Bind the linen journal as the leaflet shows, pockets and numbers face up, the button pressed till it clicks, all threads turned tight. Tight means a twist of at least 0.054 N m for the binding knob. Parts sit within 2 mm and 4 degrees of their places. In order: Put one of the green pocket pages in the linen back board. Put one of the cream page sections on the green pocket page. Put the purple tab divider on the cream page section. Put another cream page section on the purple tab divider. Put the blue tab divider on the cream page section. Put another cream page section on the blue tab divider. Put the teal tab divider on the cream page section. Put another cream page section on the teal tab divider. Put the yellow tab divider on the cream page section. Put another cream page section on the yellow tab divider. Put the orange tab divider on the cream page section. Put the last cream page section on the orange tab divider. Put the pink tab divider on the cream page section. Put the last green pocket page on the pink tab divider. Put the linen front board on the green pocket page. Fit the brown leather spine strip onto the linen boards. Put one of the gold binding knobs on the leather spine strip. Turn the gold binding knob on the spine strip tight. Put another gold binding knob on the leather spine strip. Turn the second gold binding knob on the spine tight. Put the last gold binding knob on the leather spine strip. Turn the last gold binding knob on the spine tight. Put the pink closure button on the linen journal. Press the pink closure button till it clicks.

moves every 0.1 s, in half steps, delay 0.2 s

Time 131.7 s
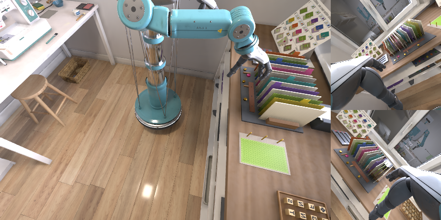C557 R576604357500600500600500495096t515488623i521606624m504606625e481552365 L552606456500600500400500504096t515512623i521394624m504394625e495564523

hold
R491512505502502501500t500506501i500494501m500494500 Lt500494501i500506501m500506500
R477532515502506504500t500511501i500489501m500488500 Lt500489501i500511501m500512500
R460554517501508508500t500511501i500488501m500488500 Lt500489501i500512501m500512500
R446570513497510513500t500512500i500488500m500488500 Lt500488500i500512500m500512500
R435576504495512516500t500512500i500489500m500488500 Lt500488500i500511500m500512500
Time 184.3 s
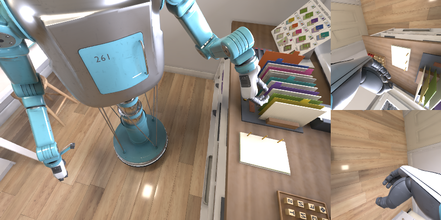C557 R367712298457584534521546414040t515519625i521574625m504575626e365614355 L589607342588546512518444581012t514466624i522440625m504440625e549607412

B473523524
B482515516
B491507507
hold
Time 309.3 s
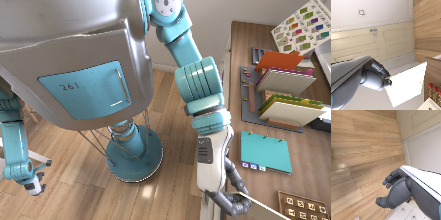C557 R343712280464584541506546411040t515519625i521574625m504575626e351613336 L534580255572556459550499586000t516458624i522446625m505445625e536605333

L528554523524498486500
L531566528530498486500
L534572531533496485500
L536572529533496485500
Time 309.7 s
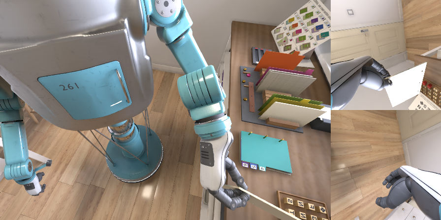C557 R343712280464584541506546411040t515519625i521574625m504575626e351613336 L539589259576556467549484586000t516458624i522446625m505446625e538605337

L536572529533496485500
L534572531533498485500
L534572531533498485500
L536570529531496484500
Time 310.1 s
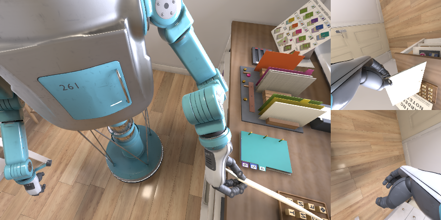C557 R343712280464584541506546411040t515519625i521574625m504575626e351613336 L548607267584553485543455578000t516458624i522446625m505446625e543605347

L534572528532496483500
L534572531534498484500
L534572531533498485500
L536572529533496485500
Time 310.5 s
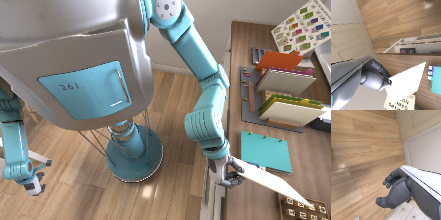C557 R343712280464584541506546411040t515519625i521574625m504575626e351613336 L556623274590544499534432565000t516458624i522446625m505446625e544604351

L536572529533496485500
L537572530533498485500
L536574532533498485500
L537572530531496484500
